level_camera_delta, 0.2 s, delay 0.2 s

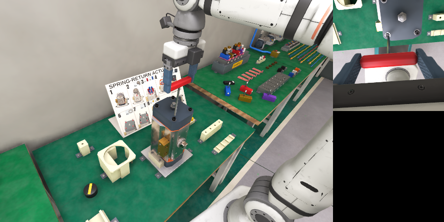R 62 277 457, 0 100 0, 74 0 68, 89. Base. Camera 1451, 5 65 76, 100 -8 0

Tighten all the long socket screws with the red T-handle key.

R498500498500500500490
